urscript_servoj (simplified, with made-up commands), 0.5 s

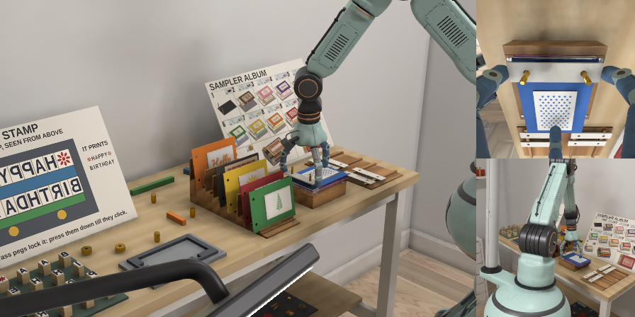R joints -18 30 110 -13 35 69, 425 119 72, -1 -9 -100, 75 -66 5, 116, tips 0 -69 146, 58 34 146, -54 31 147. Torso joints 276. Base. Camera -405 1675 821, 52 -77 -38, -82 -57 1
servoj([-0.3066, 0.5257, 1.9257, -0.2227, 0.6083, 1.2124])
rq_move(46)
set_thumb([0.000, -0.069, 0.146])
set_index([0.058, 0.034, 0.146])
set_middle([-0.054, 0.031, 0.147])
set_torso([0.276])
set_base([0.000, 0.000, 0.0000])

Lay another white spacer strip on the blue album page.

servoj([-0.3055, 0.5462, 1.9245, -0.2287, 0.5878, 1.2193])
rq_move(23)
set_thumb([0.000, -0.075, 0.146])
set_index([0.064, 0.038, 0.146])
set_middle([-0.061, 0.036, 0.147])
set_base([0.000, 0.000, -0.0004])
